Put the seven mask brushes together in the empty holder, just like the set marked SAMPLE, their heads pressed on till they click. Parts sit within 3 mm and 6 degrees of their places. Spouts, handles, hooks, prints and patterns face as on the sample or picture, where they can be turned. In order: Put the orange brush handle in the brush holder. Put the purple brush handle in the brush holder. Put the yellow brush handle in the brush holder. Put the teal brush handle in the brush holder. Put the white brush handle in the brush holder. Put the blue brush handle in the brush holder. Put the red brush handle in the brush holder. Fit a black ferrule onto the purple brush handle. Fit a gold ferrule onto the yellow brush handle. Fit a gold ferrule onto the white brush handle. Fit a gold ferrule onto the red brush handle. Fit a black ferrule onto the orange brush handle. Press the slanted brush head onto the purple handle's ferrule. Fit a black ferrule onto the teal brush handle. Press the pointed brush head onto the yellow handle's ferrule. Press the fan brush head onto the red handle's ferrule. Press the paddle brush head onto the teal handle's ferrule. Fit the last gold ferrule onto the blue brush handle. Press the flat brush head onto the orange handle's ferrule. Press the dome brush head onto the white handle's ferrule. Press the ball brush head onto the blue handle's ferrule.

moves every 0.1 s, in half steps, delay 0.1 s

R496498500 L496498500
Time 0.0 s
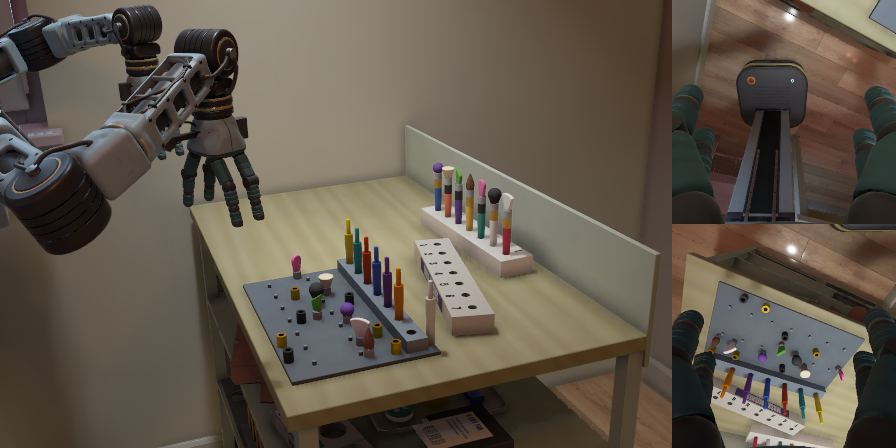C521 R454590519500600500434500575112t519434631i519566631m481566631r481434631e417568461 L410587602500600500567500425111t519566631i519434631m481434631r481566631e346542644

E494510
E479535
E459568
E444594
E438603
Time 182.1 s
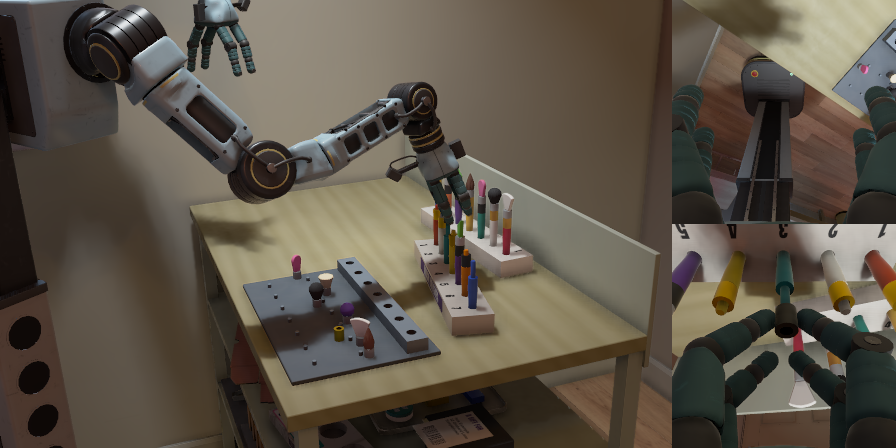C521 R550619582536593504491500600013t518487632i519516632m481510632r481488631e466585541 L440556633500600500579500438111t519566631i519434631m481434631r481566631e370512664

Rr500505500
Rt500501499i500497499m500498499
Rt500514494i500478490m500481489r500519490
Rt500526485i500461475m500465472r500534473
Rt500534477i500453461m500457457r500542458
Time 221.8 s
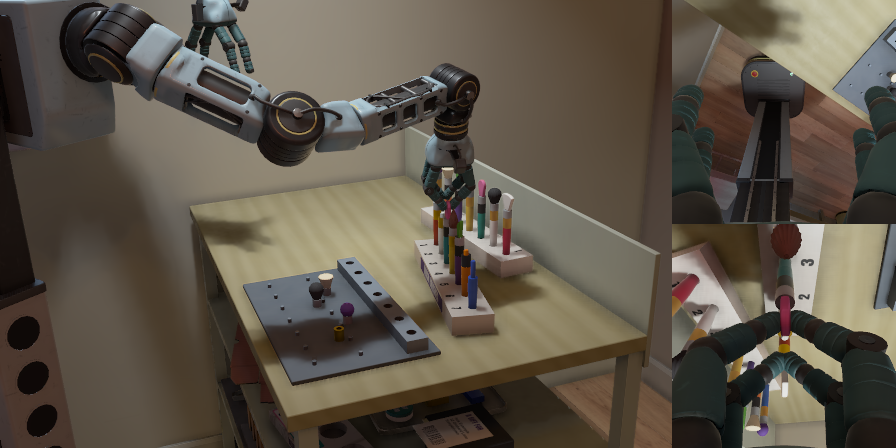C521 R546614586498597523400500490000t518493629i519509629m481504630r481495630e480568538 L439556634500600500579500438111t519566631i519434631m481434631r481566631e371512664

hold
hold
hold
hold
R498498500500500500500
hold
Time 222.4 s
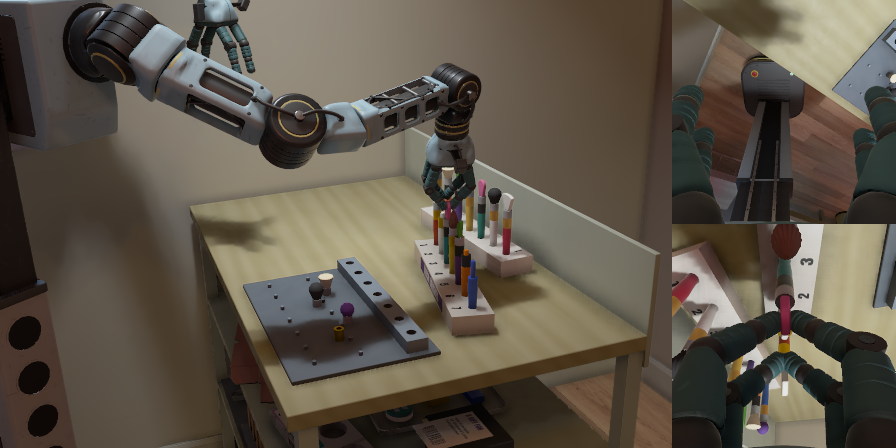C521 R546614586497597524400500490000t518493629i519509630m481504630r481495630e480568537 L440556633500600500579500438111t519566631i519434631m481434631r481566631e370512664

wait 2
Rt500526483i500461469m500463468r500537468
Rt500512494i500481490m500482489r500518489
Rt500499500i500501500m500501500r500499500
Rt500497500i500503500m500504500r500496500
Rt500496500i500504500m500506500r500494500
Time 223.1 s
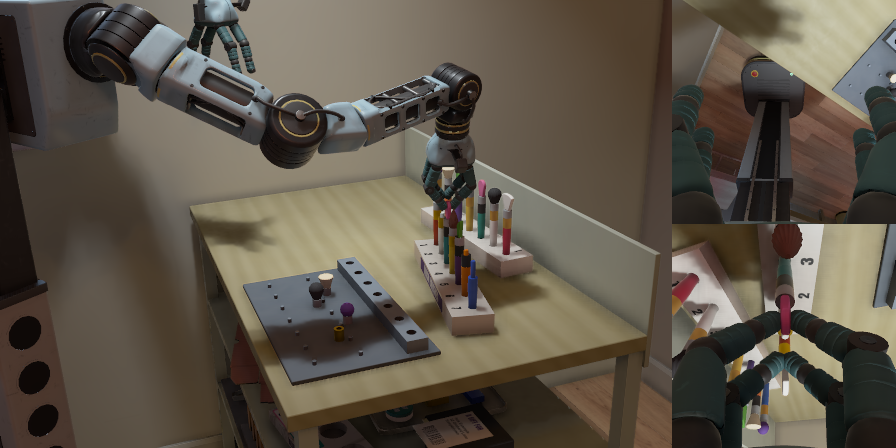C521 R546614586497597524400499490003t518492630i519511630m481506631r481494631e480568537 L440556633500600500579500438111t519566631i519434631m481434631r481566631e370512664

Rt500489500i500511500m500514500r500486500
Rt500488501i500512500
Rt500492501i500506500
R496496498i500501501
R496480496
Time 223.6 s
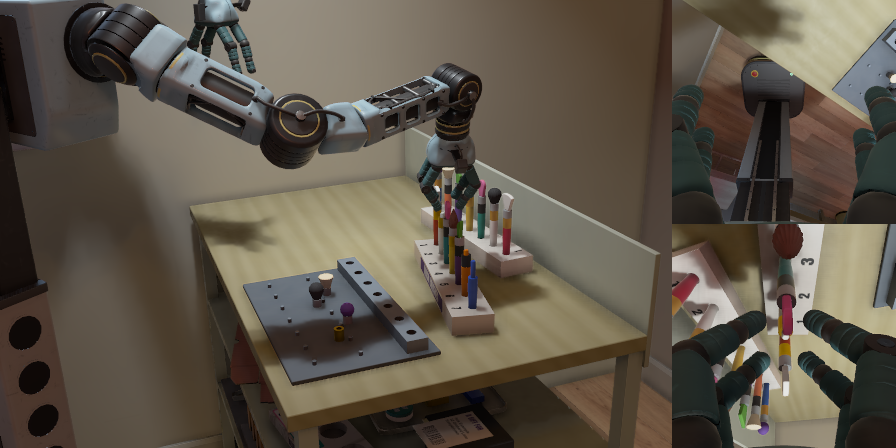C521 R546614586497597524400499490026t518480630i519521630m481520631r481480631e480568537 L440556633500600500579500438111t519566631i519434631m481434631r481566631e370512664

R493462495502502498500
R475456473504518500500r500501500
R452464445504540500500r500501500
R431488419504558500500
R417512407506566499500e417560386
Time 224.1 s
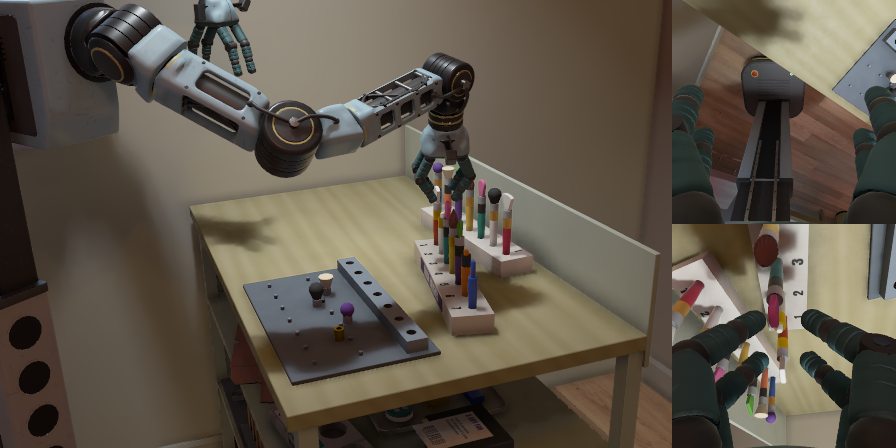C521 R542608582501597525400500502024t518480631i519520631m481521631r481480631e478569531 L440556634500600500579500438111t519566631i519434631m481434631r481566631e370512664

R412530399506570499500e398566399
R412542397506572499500e382568414
R414548393504574500500e372564430
R414550391504576500500
R413552389504576500500
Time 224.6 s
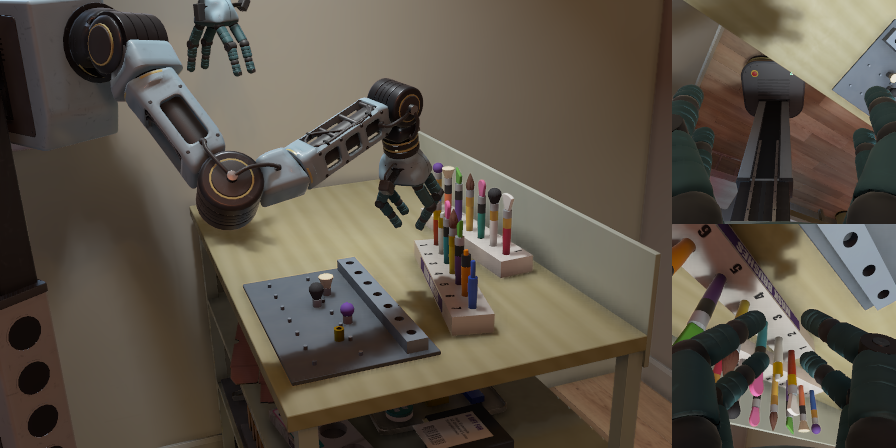C521 R526615563515595526412500548024t518480631i519520631m481521631r481480631e458582511 L440556633500600500579500438111t519566631i519434631m481434631r481566631e370512664

R411552389502576498500
R409552389502574498500
R409552389502574496500e342522491
R410550391502574496500
R412550395502572496500
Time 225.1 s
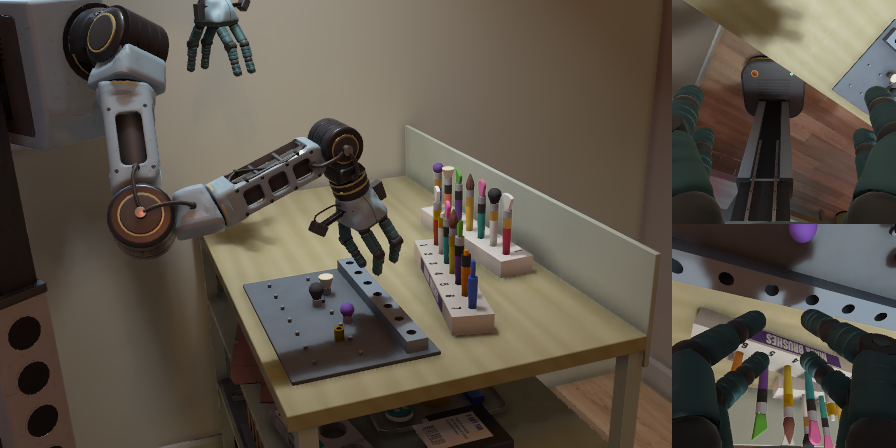C521 R510625541528594518446499584024t518480631i519520631m481521631r481480631e428590504 L440556633500600500579500438111t519566631i519434631m481434631r481566631e370512664

R423544408500562496500
R438534426500550496500
R459522452498532498500
hold
R489504489
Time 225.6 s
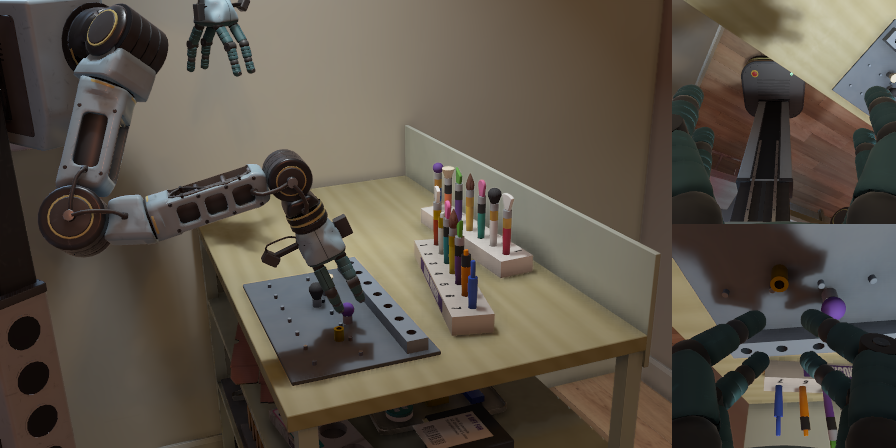C521 R498632526535593508480500598024t518480631i519520631m481521631r481480631e404590506 L440556633500600500579500438111t519566631i519434631m481434631r481566631e371512664

hold
R496500498
hold
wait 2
R504512502
R508528503502500500500
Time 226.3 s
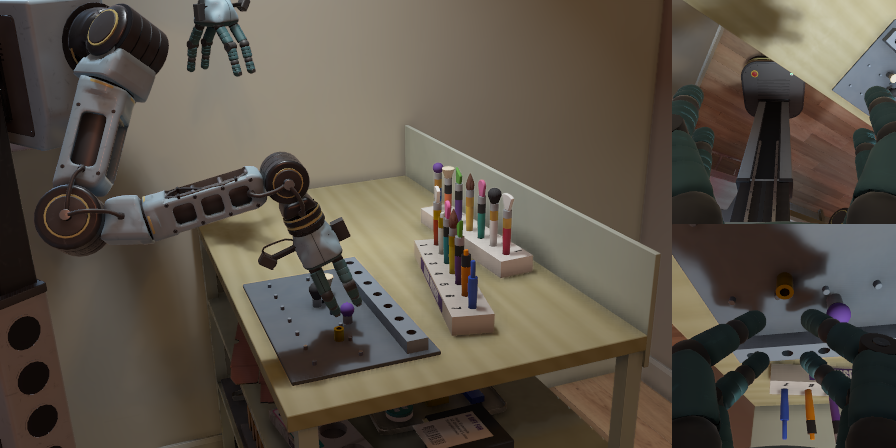C521 R497633525535593506481500598024t518480631i519520631m481521631r481480631e403590507 L440556633500600500579500438111t519566631i519434631m481434631r481566631e371512664

R508544503
R504554504e500512518
R500554502
R498548500
R498532498
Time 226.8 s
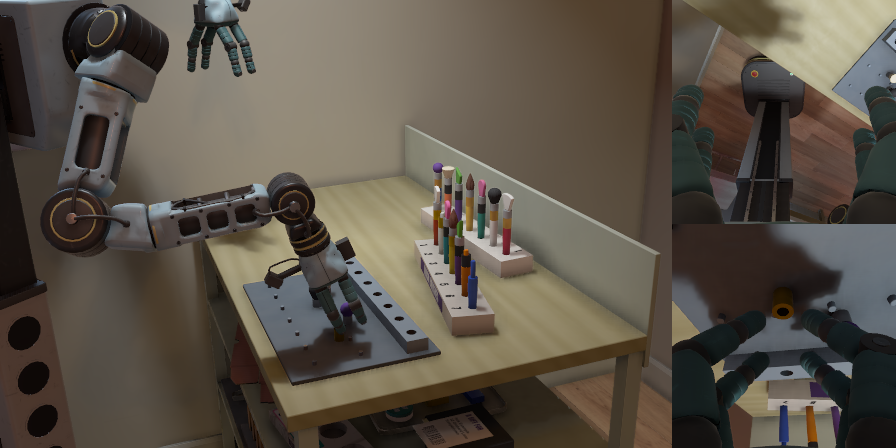C521 R499642526535593507481499598024t518480631i519520631m481521631r481480631e404592509 L440556633500600500579500438111t519566631i519434631m481434631r481566631e371512664

hold
R498506500
hold
hold
hold
Rt500504501i500495500m500496501r500504501
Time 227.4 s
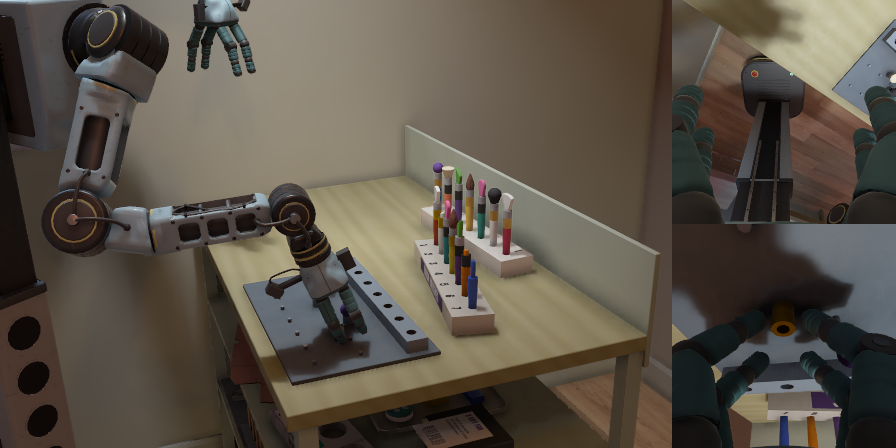C521 R499646526535593507481500598024t518480631i519520631m481521631r481480631e404592510 L440556633500600500579500438111t519566631i519434631m481434631r481566631e371512664

hold
Rt500504500i500495500m500496500r500504500
Rt500506500i500495500m500494500r500506500
Rt500506500i500495500m500494500r500506500
Rt500503500i500497500
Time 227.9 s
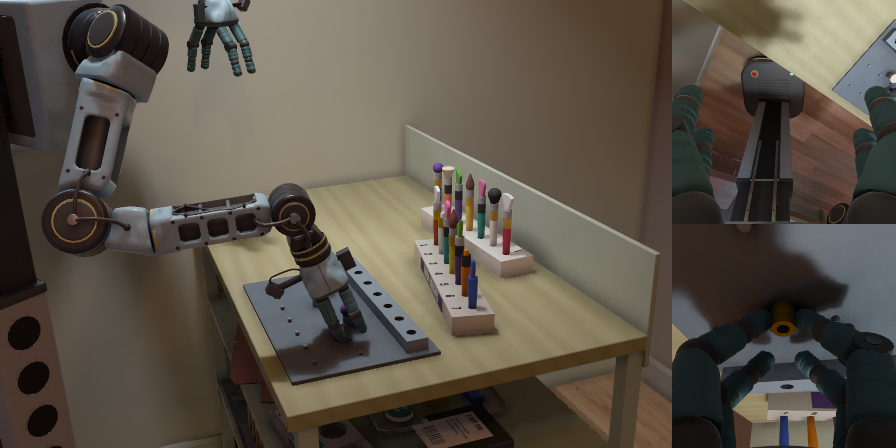C521 R499646526535593507481500598014t518485631i519515631m481515631r481485631e404592510 L440556633500600500579500438111t519566631i519434631m481434631r481566631e371512664

Rt500499500i500499500m500494500r500506500
Ri500499499m500494500r500506500
Rm500494500r500506500
Rm500494500r500505500
Rt500506498i500493498m500496498r500504498
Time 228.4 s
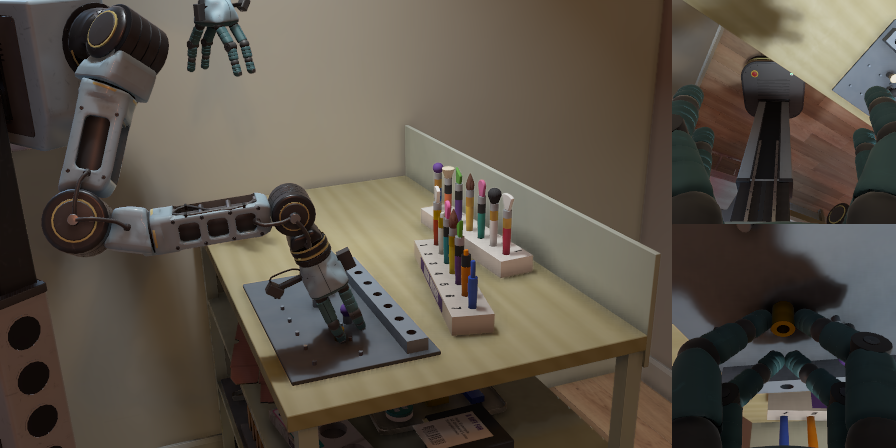C521 R499646526535593507481500598014t518484632i519515632m481508632r481493632e404592510 L440556633500600500579500438111t519566631i519434631m481434631r481566631e371512664

Rt500509497i500488496m500492495r500508495
Rt500510496i500486495m500490494r500510494
Ri500486495r500510495
R496488500
R496468500
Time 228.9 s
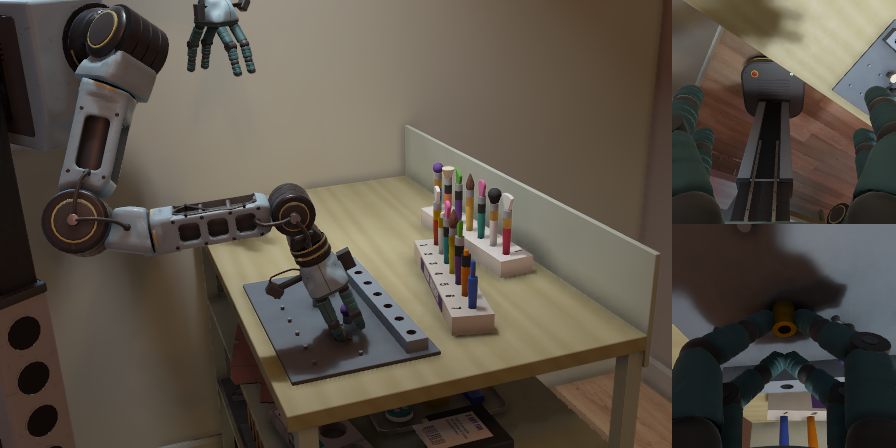C521 R499646526535593507481500598010t518487631i519513631m481506630r481494630e404592510 L440556633500600500579500438111t519566631i519434631m481434631r481566631e371512664

R502446500
R512428501
R537424506
R570432514
R599442519e617514501
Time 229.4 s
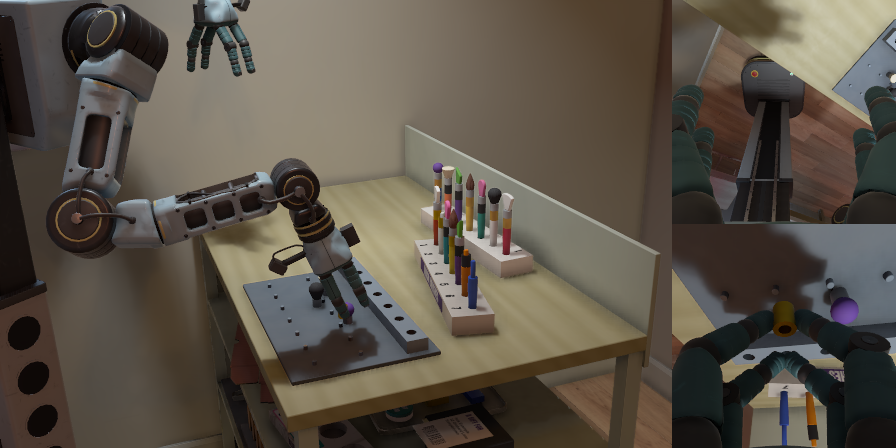C521 R502634526535593507481500598010t518487631i519514632m481506630r481494630e406592507 L440556633500600500579500438111t519566631i519434631m481434631r481566631e371512664

R617448521500498498500e632510508
R623448523e636500513
R623448523
R621446523500498498500
R621448523
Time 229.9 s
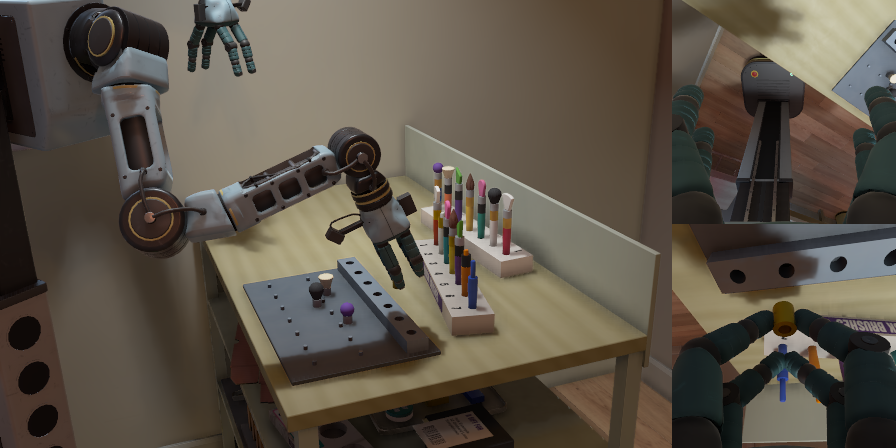C521 R525625531535593507480500598010t518487631i519514632m481506630r481494630e431593508 L440556633500600500579500438111t519566631i519434631m481434631r481566631e370512664

R621448523500498498500
R619450523
R605460519500498498500
R580478513
R551492508
